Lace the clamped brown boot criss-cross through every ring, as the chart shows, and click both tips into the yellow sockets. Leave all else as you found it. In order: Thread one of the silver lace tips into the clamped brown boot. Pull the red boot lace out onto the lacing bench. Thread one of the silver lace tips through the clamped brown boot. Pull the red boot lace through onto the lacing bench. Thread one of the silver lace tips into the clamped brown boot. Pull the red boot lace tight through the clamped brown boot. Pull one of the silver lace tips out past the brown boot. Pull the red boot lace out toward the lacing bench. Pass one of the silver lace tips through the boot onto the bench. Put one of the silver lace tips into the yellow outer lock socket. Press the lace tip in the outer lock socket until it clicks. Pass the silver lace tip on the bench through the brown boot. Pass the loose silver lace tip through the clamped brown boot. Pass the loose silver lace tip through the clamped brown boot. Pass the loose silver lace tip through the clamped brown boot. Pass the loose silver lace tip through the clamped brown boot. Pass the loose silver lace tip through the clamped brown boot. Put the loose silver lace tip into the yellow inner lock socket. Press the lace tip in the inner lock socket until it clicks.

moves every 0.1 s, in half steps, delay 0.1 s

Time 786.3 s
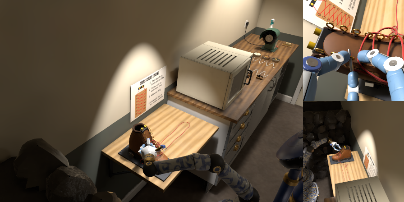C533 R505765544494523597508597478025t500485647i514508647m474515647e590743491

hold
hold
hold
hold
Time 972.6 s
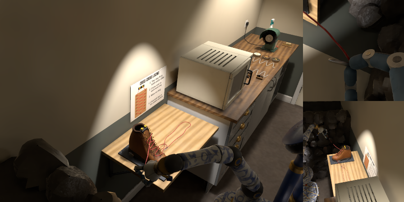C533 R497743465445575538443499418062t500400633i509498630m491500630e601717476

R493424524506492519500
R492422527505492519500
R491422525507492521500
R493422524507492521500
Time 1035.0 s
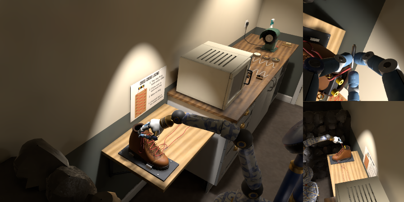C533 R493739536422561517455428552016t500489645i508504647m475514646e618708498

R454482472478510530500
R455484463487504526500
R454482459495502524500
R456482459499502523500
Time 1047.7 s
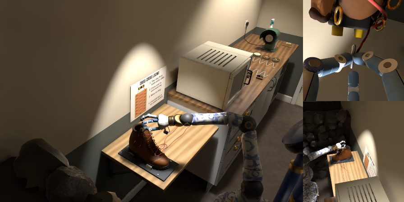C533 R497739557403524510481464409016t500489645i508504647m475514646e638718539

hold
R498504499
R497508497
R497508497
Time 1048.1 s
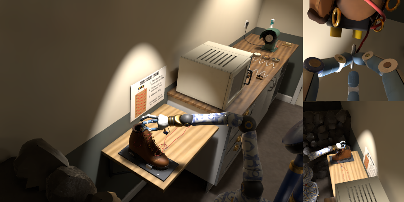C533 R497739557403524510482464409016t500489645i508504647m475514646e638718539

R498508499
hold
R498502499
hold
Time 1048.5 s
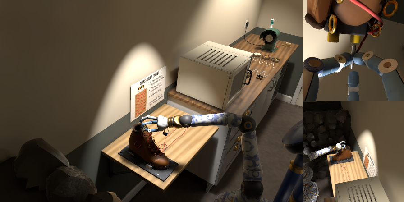C533 R496741557403524510481464409016t500489645i508504647m475514646e637717538

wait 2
R500502500
R500504500
R500504500
R502504500
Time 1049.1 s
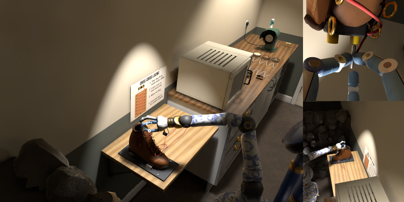C533 R496741557403524510481464409016t500489645i508504647m475514646e637717538

R502506500
R500506500
R500504500
R500504500
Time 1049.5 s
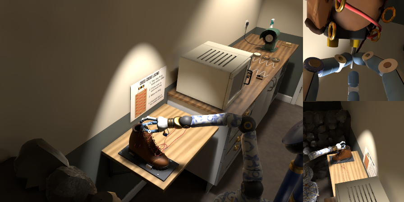C533 R496742557403524510481464409016t500489645i508504647m475514646e637717538

R500504500
R500504500
R500502500
hold
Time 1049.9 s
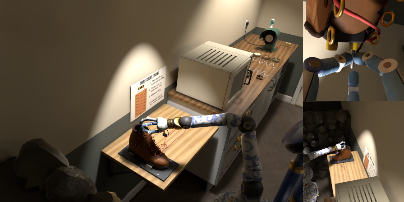C533 R496743556403524510482464409016t500489645i508504647m475514646e636717537

R500500500
hold
Rt500496502i504502500
Rt500493503
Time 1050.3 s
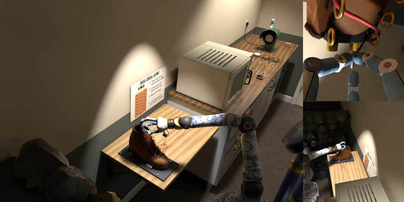C533 R496743557403524510481464409016t500489645i508504647m475514646e636717537

Rt500491504i504502500
Rt500496501i503502500
Rt500502499i501501500
hold
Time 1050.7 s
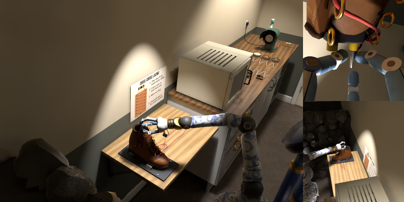C533 R496743557403524510481464409025t500482649i512506646m475514646e636717537

Rt500504498
Rt500502499
hold
hold
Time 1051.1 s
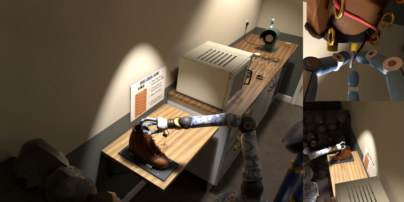C533 R496743557403524510481464409022t500486647i512507646m475514646e636717537

hold
hold
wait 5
R500500498500498500500
hold
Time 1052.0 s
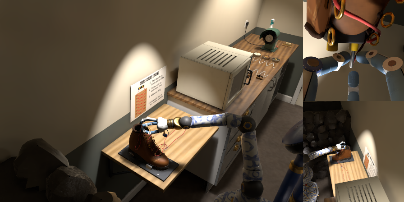C533 R496743557403524510481464409022t500486646i512507646m475514646e636717537

hold
hold
hold
R508496498
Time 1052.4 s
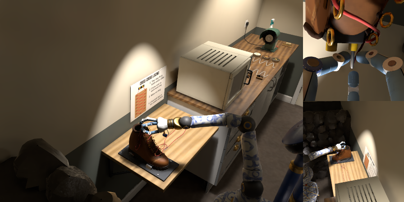C533 R496743556403524509482464409022t500486646i512507646m475514646e637717538

R514492499e512494489
R520490497e518490488
R522488497e520490489
R524480497e524490486
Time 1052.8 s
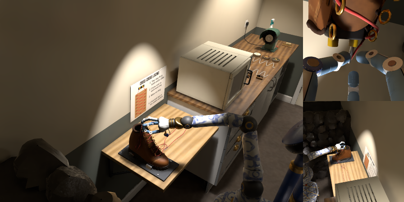C533 R499742556403524510482464409022t500486646i512507646m475514646e639716537

R528474498e526488482
R530468495498500500500
R528466496496504501500
R517476494490510500500
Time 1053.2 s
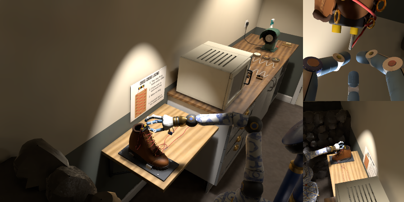C533 R504737556403524510481463409022t500486646i512507646m475514646e644714533

R509486494482516500500
R500494490472524502500
R495496489464532504500
R493498487463536507500
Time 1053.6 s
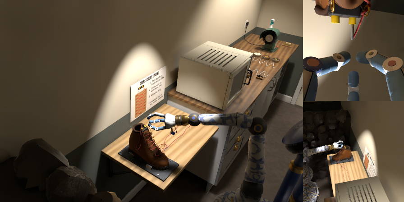C533 R507734555405525518472452417022t500486646i512507646m475514646e645709523

R495496487463536511500
R495496489466534514500
R495494489471530515500
R497494488473530515500
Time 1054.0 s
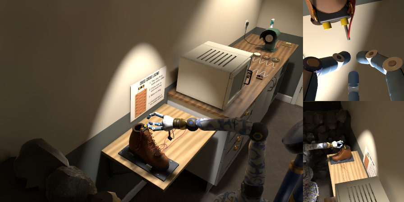C533 R505734553409526534458431441022t500486646i512507646m475514646e638704505

R500496490472534519500
R497500488469536524500
R495500489468536528500
R493498487470534532500
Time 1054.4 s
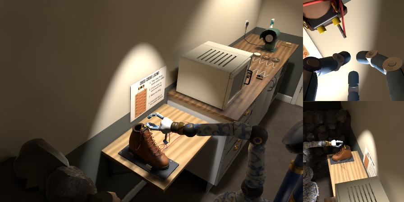C533 R505732551416522549459415468022t500486646i512507646m475514646e635703500

R493498487473532535500e476506510
R493498489474530537500
R493498489478526536500
R496498493483522531500
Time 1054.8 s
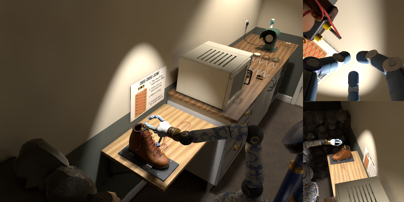C533 R504732549424515564477403495022t500486646i512507646m475514646e630704502

R496500493489514521500
R499498496495508514500
R500500500
R500500500
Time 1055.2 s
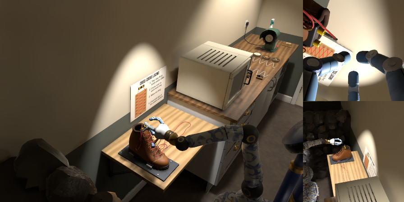C533 R504732548430509571493400506022t500486646i512507646m475514646e626706504

R500500500500500500500
hold
Rt500511496i504503500m502499501
Rt500516491
Rt500516490m502499500
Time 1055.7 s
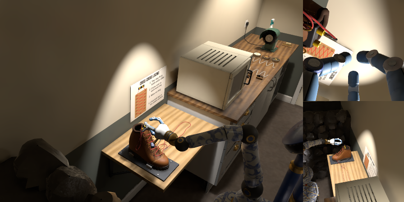C533 R504732548430508571494400506019t500491645i513508646m475514647e626706504

Rt500515489i504502499
Rt500514488i505503500
Rt500513487i505503500
Rt500512487i506503501
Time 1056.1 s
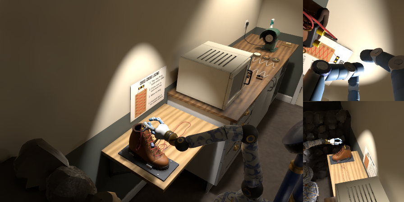C533 R504732548430508571494400506023t500511631i518511646m477513646e626706504

Rt500510486
Rt500509490
Rt500507492
Rt500504494
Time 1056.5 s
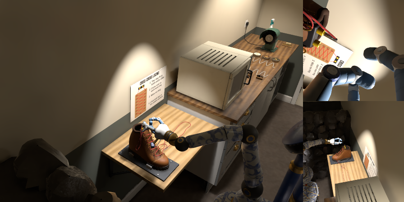C533 R504732548430508571494400506035t500524616i523513647m477513646e626706504

Rt500502496
Rt500501497
Rt500501497i496498501m504498501
hold
Rt500501497i496498501m504498501
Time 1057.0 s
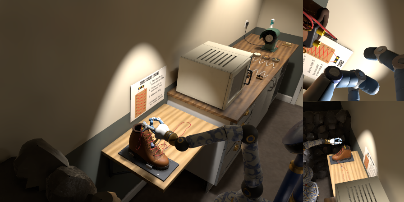C533 R504732548430508571494400506037t500527610i523513647m477513647e626706504

Rt500500497i495497500m505497500
Rt500500497i494497499m506497499
Rt500500497m505497499
Rt500501496i496498499
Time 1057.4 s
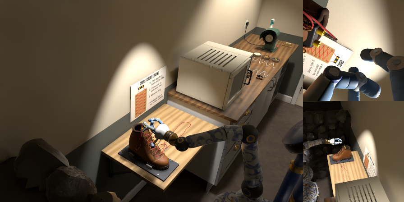C533 R504732548430508571494400506029t500527606i517510648m483510647e626706504

hold
Rm501499500
hold
hold
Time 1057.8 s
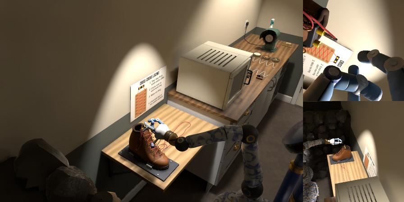C533 R504732548430508571494400506024t500529602i513508647m486508647e626706504

R499490502
R494484508498500500500
R480488521
R467498536
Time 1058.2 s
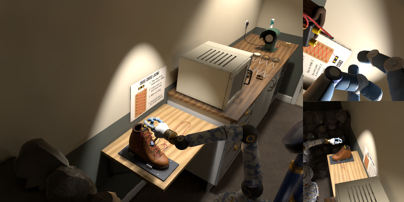C533 R503730549430509571494400507024t500528602i513508647m487508647e626706505

R459502546
R458502549
R456502549
R456500549
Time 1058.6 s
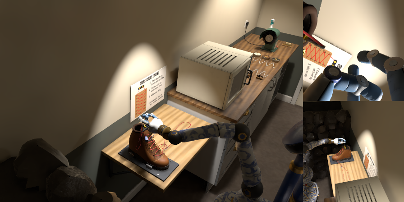C533 R494730558431509571494400507024t500529602i513508647m487508647e619710511

R458500547
R462502542
R475508526
R491510512
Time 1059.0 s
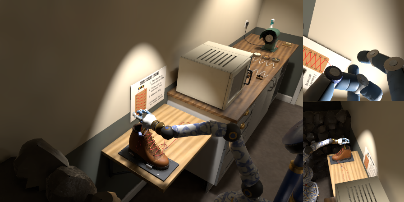C533 R486730567431509571494400507024t500529602i513508647m487508647e611715518

R499506504
R500504502
hold
hold
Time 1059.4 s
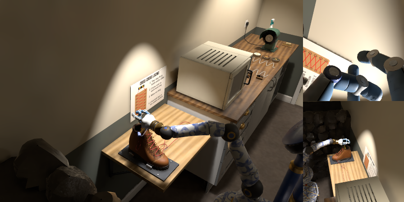C533 R485732568430509571494400507024t500529602i513508647m487508647e609717519

R498500500
R496500501
hold
hold
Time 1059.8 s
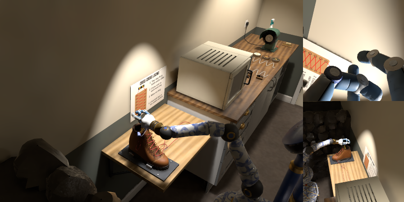C533 R485732568430509571494400507024t500529602i513508647m487508647e609717519

hold
R500500500
R500504500
R500508500
R500510500
R500510500
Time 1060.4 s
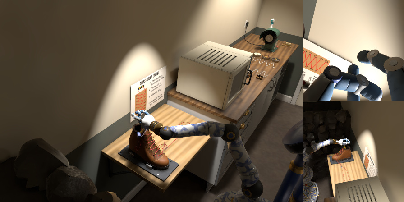C533 R485733568430509571494400507024t500528602i513508647m487508647e609717519

R500512500t500498499
R499516502t500497502
R499520502502500500500t500495503
R499502502500500500500t500495504
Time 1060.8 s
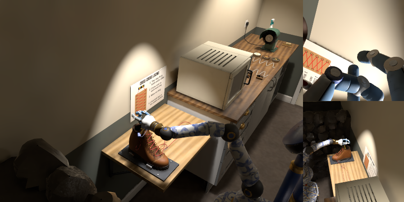C533 R485733568430510571494400508024t500529599i513508647m487508647e609717519

R495500505t500495504
Rt500495503
R498504500505500503500t500497500
Rt500499498
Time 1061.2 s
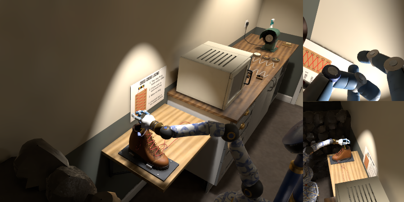C533 R485733568431511571493401509021t500525601i513508647m487508647e609717519

Rt500502495
Rt500504495
R497508503t500506497
R499508502t500506502
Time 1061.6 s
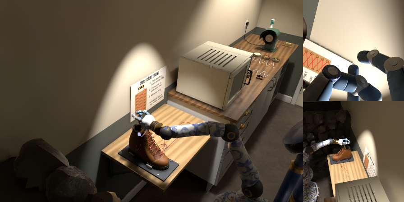C533 R485733568430510571493401508023t500527596i513508647m487508647e609717519

R499508502t500504505
Rt500499511
Rt500496507
Rt500496504
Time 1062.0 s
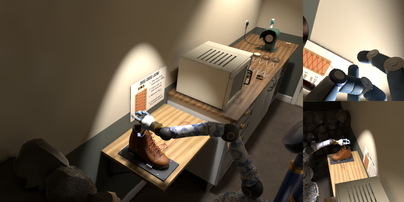C533 R485734568430510571494400507027t500533599i513508647m487508647e609717519

Rt500495503
Rt500495503
hold
R499512502t500495503
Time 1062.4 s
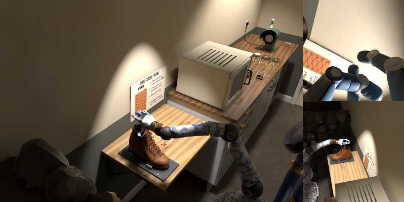C533 R485733568430510571493400508024t500529602i513508647m487508647e609717519

hold
Rt500496502
hold
Rt500498502
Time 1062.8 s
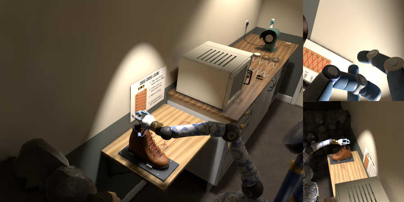C533 R485733568430511571493401508023t500527602i513508647m487508647e609717519

hold
R495516503t500498503
R495516503
hold
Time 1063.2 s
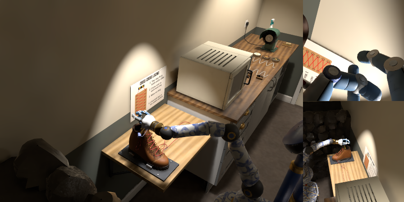C533 R485733568430511571493401508023t500527601i513508647m487508647e609717519

R495516505t500498502
hold
hold
R495518505
R495520505t500497504
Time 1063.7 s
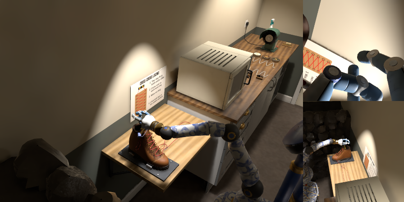C533 R485733568430511571493401509023t500528599i513508647m487508647e609717519

R495520505t500498503
hold
hold
hold
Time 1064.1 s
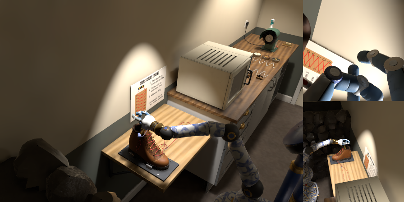C533 R485734568430512571492401509024t500529598i513508647m487508647e609717519

R495520505
R495522505t500498502
Rt500498503
Rt500498503
hold
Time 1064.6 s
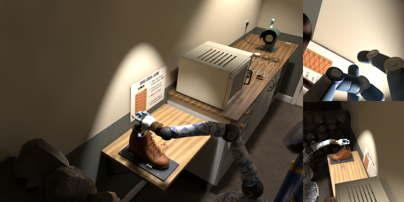C533 R485734567430512571492401509024t500529597i513508647m487508647e609717519

hold
R494522508
R494524508t500498503
hold
hold
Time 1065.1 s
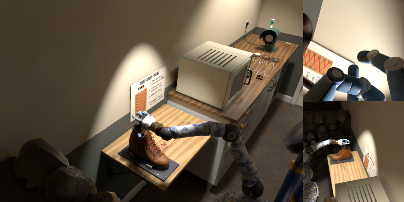C533 R485734567430512571492401509025t500531595i513508647m487508647e609717519

hold
hold
R494524508t500498502
Rt500498503
hold
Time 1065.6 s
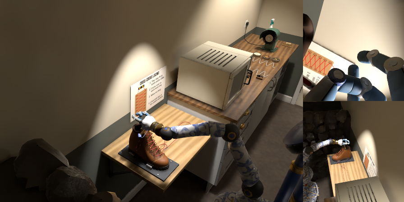C533 R486735567430512571492401510026t500531594i513508647m487508647e609717519

hold
R492526510
R492528510t500498503
hold
R494528510
